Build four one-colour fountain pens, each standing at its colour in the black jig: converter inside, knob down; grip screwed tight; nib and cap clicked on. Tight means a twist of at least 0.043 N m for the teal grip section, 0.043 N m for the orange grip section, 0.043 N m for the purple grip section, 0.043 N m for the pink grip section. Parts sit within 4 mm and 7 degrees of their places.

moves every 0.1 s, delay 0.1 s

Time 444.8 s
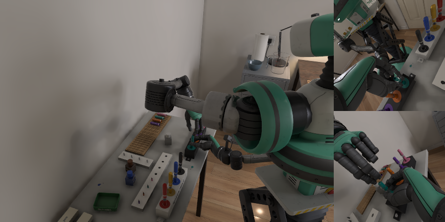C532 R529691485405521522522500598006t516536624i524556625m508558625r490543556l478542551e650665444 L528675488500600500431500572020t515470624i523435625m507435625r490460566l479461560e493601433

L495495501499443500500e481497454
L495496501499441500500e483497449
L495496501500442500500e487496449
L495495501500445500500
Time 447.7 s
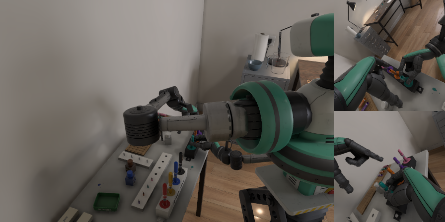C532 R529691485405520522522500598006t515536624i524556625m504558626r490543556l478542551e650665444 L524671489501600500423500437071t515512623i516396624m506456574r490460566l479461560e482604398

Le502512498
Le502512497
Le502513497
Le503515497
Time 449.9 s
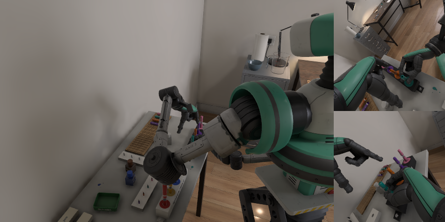C532 R529691485405521522522500598006t515536624i524556625m507558626r490543556l478542551e650665444 L523670490500600499423500436070t515511623i516397625m506456574r490460566l479461560e496640395

Rt500499500 L479500496500478500500i499511500
R502500500t500499499i500501499m500502499 L478502494500474500500t499491499i499510499
R505500500t500499499i500502499m500502499 L480504492500473500500t500490500i500510500
R514499500499499499500t500495500i500506500m500506500r500499501l500499501 L483506490500472501500t500486500i500511500
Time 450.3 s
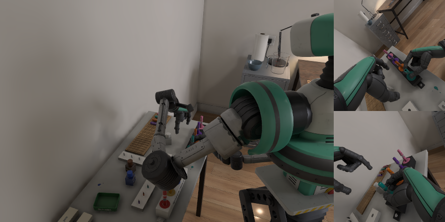C532 R529691485405521522522500597011t515533624i524558625m507560626r490543556l478542551e650665444 L515670488501600500445500417046t515495624i515412626m506456574r490460566l479461560e496639388

R524498500498497499500t500492500i500509500m500508500r500499502 L484508488500472501500t500488500i500512500
R534496504498494499500t500494500m500506500r500498506l500499504e541499512 L485509485500472501500t500490500i500512500e514509476
R540495510497493499500t500497500i500504500r500499504l501497505e548494518 L485510482499472500500t500492500i500512500e518512476
R540494518496492498500m499500500r500498507l501499506 L485511479499472500500t500492500i501512500
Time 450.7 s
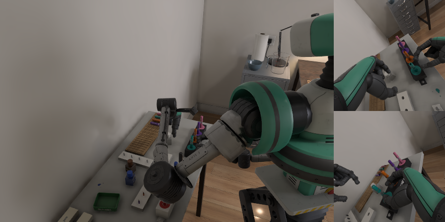C532 R538691485404522517518502598025t515526624i524567625m507567625r490542558l478541552e661665445 L508674483500600500482500402024t515480624i515426626m506456574r490460566l479461560e499640377

R537493524496491498500 L485512477500472501500t500490500i500506500
R534492530496490498500r500499504l500501503 L485513474500472501500t500497500i500504500
R531492533495489498500l500500502 L485513471499473501500t500497499i500505499m500500499r500500499l500500499
R528492537495489497500 L484513468499473500500t500499500i500503500m499500500r500500499l500501500
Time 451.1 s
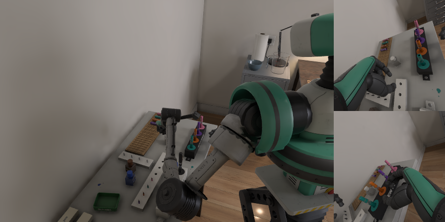C532 R554688493403526504506507600026t515526624i524568625m506567625r490540565l478540558e680659454 L501678474500600500522500402010t515471625i515436626m506457574r490460566l479461560e508645367

R525492539495489497500 L484514465499472500500i500502499m499500500
R522492541495488497500r500500501e516460538 L484514461499472500500t500497499i500502499m500500498r500500499l501500499
R520493542494487497500e509455540 L484514458499473501500t500499500i499500500m501500500r500500501l501500500
R517493545494487497500e501454539 L483515455499473501500t500497499i500502500m501500499r500500499l500499499
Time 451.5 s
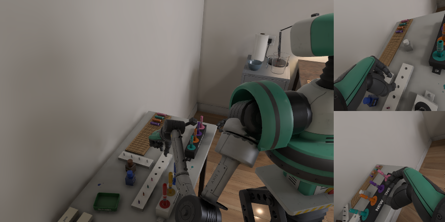C532 R565685507405528486490515598026t515526624i524568625m506567625r490540566l478539559e690645467 L494684460501600500558500418006t515470624i516440625m506456574r490460565l479461559e521649357

R514494546493486496500 L483516453499472500500m500500498r500499498l500499498
R509495547493484495500 L484515451499473500500t500499500i500499500m500500501r500500501l500500501
R504496546492482495500e470487518 L485513453499475500500t500499500i500501500m500500501r500500501l500500501
R498499539492482495500e458498513 L489510465499482500500t500501501i500497501m500500502r500500502
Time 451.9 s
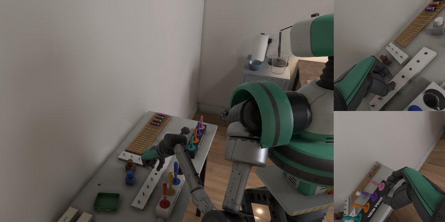C532 R571683525411530465472525593026t515526624i524568625m506567625r490540566l478539560e688630480 L486690441500600500585500447003t515467624i516441625m506456572r490460564l479460558e537650348

R493502531492483494500e446503510 L493508478499489500500
R490503523493486495500e442502506 L496504488500494500500
R492503515494489496500e447500503
R495503507497493498500 L500500499
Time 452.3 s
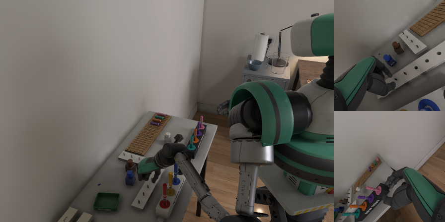C532 R570683538425529441452537580026t515526624i524568625m506567625r490540566l478539560e668630485 L482693430500600500593500464006t515468624i516439626m507456574r490460566l478461559e545649345

hold
hold
hold
hold
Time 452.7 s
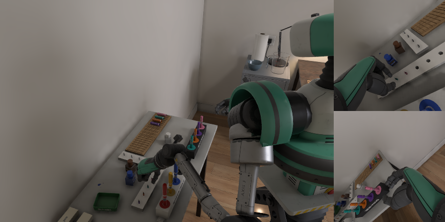C532 R569683540429529436448540575026t515526624i524568625m506567625r490540566l478539560e658630486 L482693430500600500593500464006t515468624i516439626m507456574r490460566l478461559e546650345

R500500500 L498504501
L496507501
L495512501
L495515501
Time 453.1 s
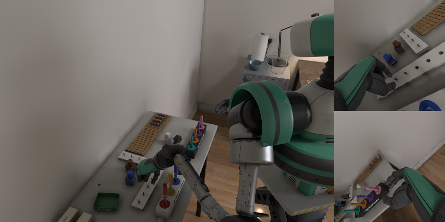C532 R569684540429529436448540576026t515526624i524568625m506567625r490540566l478539560e658630486 L481694430500600500593500464006t515468624i516439626m507456574r490460566l478461559e545650346

L497515501
L499512500
L500509500
L500506500
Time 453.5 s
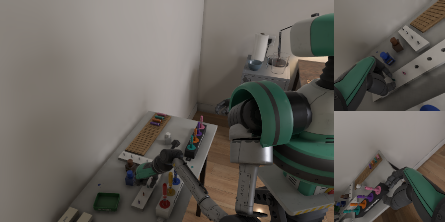C532 R569684540429529436448540576026t515526624i524568625m506567625r490540566l478539560e658630486 L480700431500600500593500464006t515468624i516439626m507456574r490460566l478461559e546651347

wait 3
Li499500500
hold
L500501500
L500502500
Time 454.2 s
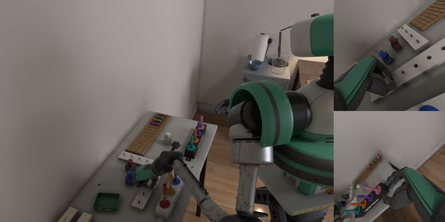C532 R569684540429529436448540576026t515526624i524568625m506567625r490540566l478539560e658630486 L480702431500600500593500464006t515468625i515439626m507456574r490460566l478461559e546651347

hold
hold
L500501500
L500499499
L499498499i500499499
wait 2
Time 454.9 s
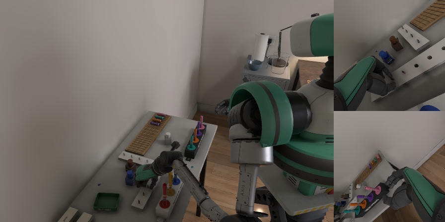C532 R569684540429529436448540576026t515526624i524568625m506567625r490540566l478539560e658630486 L480701430500600500593500464006t515468625i515439625m507456574r490460566l478461559e546651347

L500499500i500500501
Li500501501
Li500500501
Lt500497500i500502500
Lt500495500i501506500
L500499501t500495500
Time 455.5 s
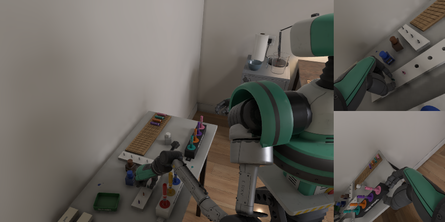C532 R569684540429529436448540576026t515526624i524568625m506567625r490540566l478539560e658630486 L479701430500600500593500464005t515468625i516439626m507456574r490460566l478461559e546651347

Lt500495500i501506500
Lt500495500i501506500
Lt499495500
Lt500497499i500504499r500500499
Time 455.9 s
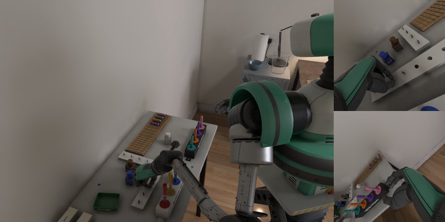C532 R569684540429529436448540576026t515526624i524568625m506567625r490540566l478539560e658630486 L479701431500600500593500464000t515462625i517445626m506456574r490460566l478461559e546651347

Lt500496498i500504498m500500498r500500498l501500498
Lm500500497r500500497
Lm500500497r500500497l500500498
L501498500t501496499m500500497l500500498
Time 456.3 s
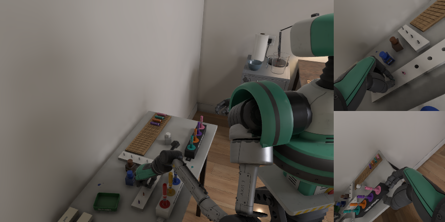C532 R569684540429529436448540576026t515526624i524568625m506567625r490540566l478539560e658630486 L479701431500600500593500464000t515462624i516446626m506456572r490460564l479460558e546651347

L501497500
L500496500
hold
hold
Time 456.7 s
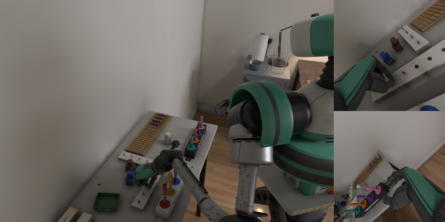C532 R569684540429529436448540576026t515526624i524568625m506567625r490540566l478539560e658630486 L480700431500600500593500464000t515462624i516446626m507456570r490460562l479460556e546651347

hold
L500497500
L501493502
L504488509e493501503
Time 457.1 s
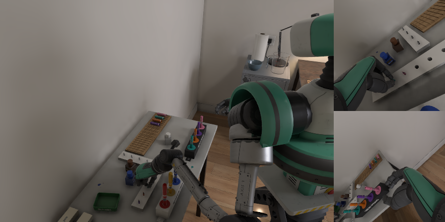C532 R569684540429529436448540576026t515526624i524568625m506567625r490540566l478539560e658630486 L480700431500600500593500464000t515462624i516446626m507456570r490460562l479460556e545651347

L509484519
L516482534
L522482546
L526481552
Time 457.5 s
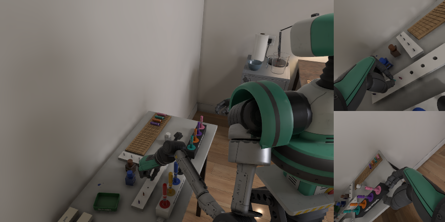C532 R569683540429529436448540576026t515526624i524568625m506567625r490540566l478539560e658630486 L483694438500600500593500464000t515462624i516446626m507456570r490460562l479460556e542654352

L529480553
L531478551500500501500
L533477549
L536475545500500501500e491511550
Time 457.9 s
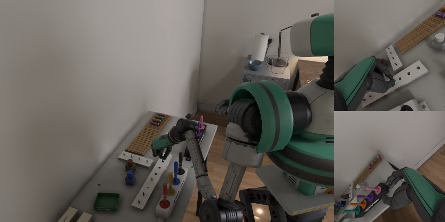C532 R569684540429529436448540576026t515526624i524568625m506567625r490540566l478539560e658630486 L496686459499600500593501465000t515462624i516446626m507456570r490460562l479460556e537663370

L539475542501501502500e495508549
L542476538501501503500e501506546
L545478534501500503500e506505544
L542484528502500504500
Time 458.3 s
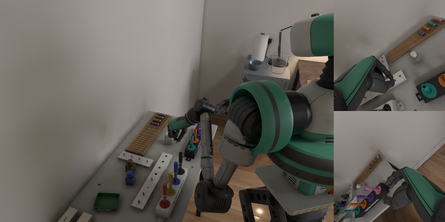C532 R569684540429529436448540576026t515526624i524568625m506567625r490540566l478539560e658630486 L512675476496600501593504464000t515462624i516446626m507456570r490460562l479460556e535666390

L535493522502500504500
L522500514
L510502507501500501500
L503502502
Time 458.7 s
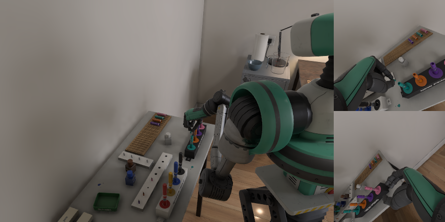C532 R569684540429529436448540576026t515526624i524568625m506567625r490540566l478539560e658630486 L527671486490599503593510465000t515462624i516446626m507456570r490460562l479460556e540667402

hold
hold
hold
L500501500
L500503499
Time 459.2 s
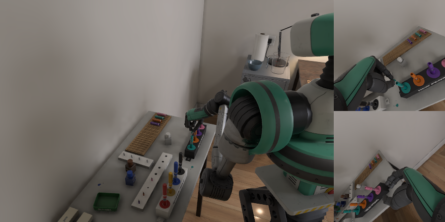C532 R569684540429529436448540576026t515526624i524568625m506567625r490540566l478539560e658630486 L527672486490599504593511465000t515462624i516446626m507456570r490460562l479460556e540667402

L501505498
L502506497
L502507498
L501507498
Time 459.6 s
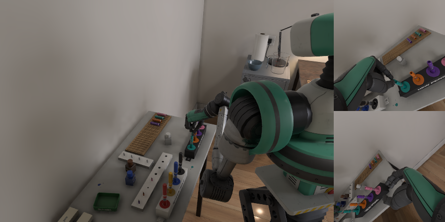C532 R569684540429529436448540576026t515526624i524568625m506567625r490540566l478539560e658630486 L528674486490599504593511465000t515462624i516446626m507456570r490460562l479460556e540667400

L500506499
L499505500
L499504500
hold
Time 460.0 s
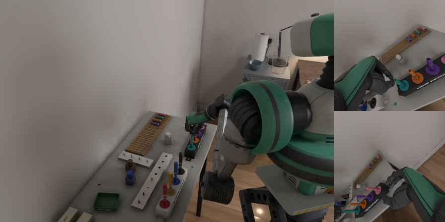C532 R569684540429529436448540576026t515526624i524568625m506567625r490540566l478539560e658630486 L528676485490599504593511465000t515462624i516446626m507456570r490460562l479460556e541668398

hold
Lr500499499
Li500502499
hold
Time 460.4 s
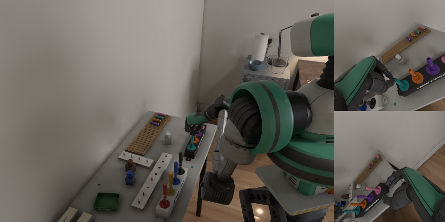C532 R569684540429529436448540576026t515526624i524568625m506567625r490540566l478539560e658630486 L528677485490599504593511465000t515459624i517448625m507456570r490459562l479460556e541668398

Lt500499500i500502500
Lt500499500i500501500
Lt500501500i500499500
Lt500502500i500498500
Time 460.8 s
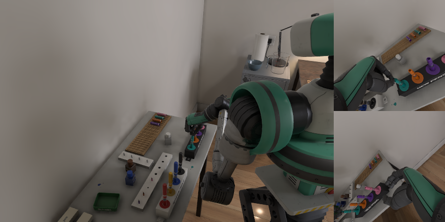C532 R569684540429529436448540576026t515526624i524568625m506567625r490540566l478539560e658630486 L528677485490599504593511465000t515459624i517448625m507456570r490459562l479460556e541668398

Lt500503500i500497500
Lt500503500i499497500
Lt500505500i499494500m500500501r500500501l500500501
L500500500t500505500i499494500m500500502r500500502l500500502
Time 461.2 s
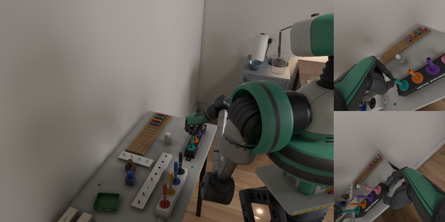C532 R569684540429529436448540576026t515526624i524568625m506567625r490540566l478539560e658630486 L528677485490599504593511465000t515462624i516445625m507456570r490459562l479460556e541668398

Lm500500502r500501503
Li500497500m500500502r500500502l500500502
Lt500501500m500500502r500500502
Lr500500502
L500498500m500500502l501500501
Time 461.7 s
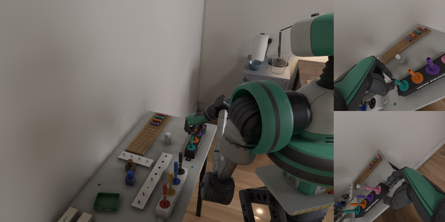C532 R569684540429529436448540576026t515526624i524568625m506567625r490540566l478539560e658630486 L528677485490599504593511465004t515467624i516439625m507456573r490459565l478461559e541668398

L500493500499502500500
L499489500499504499500
L496488501499511497500
L494489502498517496500
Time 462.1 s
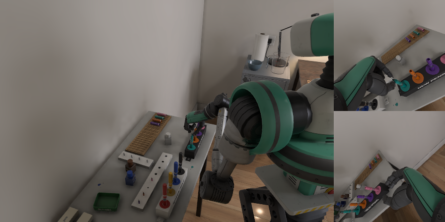C532 R569684540429529436448540576026t515526624i524568625m506567625r490540566l478539560e658630486 L528674485491600503591509461005t515467624i516439625m507456574r490460566l479461559e540667399

L493493502497522495500
L493497502497523495500e482496490
L495499502498519496500
L497499501499512497500
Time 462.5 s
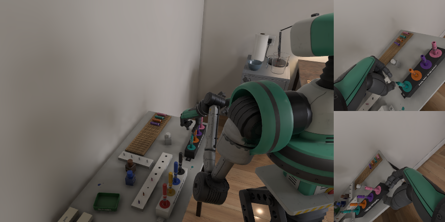C532 R569684540429529436448540576026t515526624i524568625m506567625r490540566l478539560e658630486 L525672486498600500576502435005t515467624i516439625m507456574r490460566l479461559e534666397

hold
L500499500
hold
hold
L500500500500501500500t498518500i504518492
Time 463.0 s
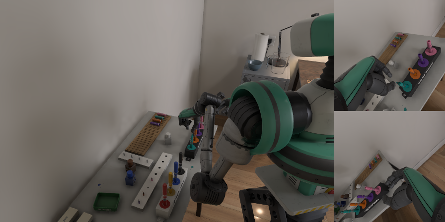C532 R569684540429529436448540576026t515526624i524568625m506567625r490540566l478539560e658630486 L525672487500600500571500430005t515467624i516439625m507456574r490460566l479461559e532666395

Lt496526500i504519492
L500500500500500500500i503516492
Li500509493
Lt500504500
